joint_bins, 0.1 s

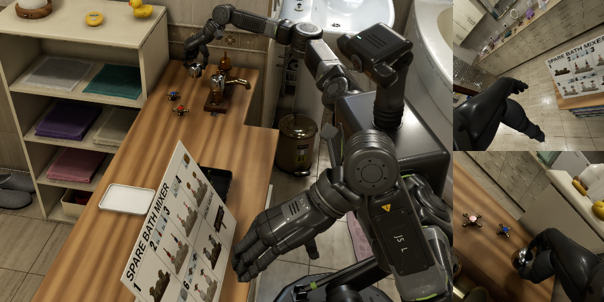R joints 49 92 -38 55 107 -60 -30, 405 -747 896, 0 0 -100, 99 -17 0, 28, tips 15 17 124, 14 76 125, 6 44 66, -10 40 59, -21 40 53. L joints 129 66 -60 93 89 -115 27, 407 392 1215, 0 0 -100, -100 0 0, 96, tips 15 12 123, 21 -106 124, 4 -106 125, -13 -107 122, -28 -104 102. Torso joints 197. Base. Camera 579 870 1838, -14 -76 -64, -99 16 2

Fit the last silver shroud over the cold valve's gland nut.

130 138 127 132 136 122 125 34 128 128 128 128 128 128 128 128 127 128 128 128 128 129 127 128 128 128 128 128 128 128 255 128 128 128 128 128 128 128 128 128 128 128 128 128 128 128 128 128 128 128
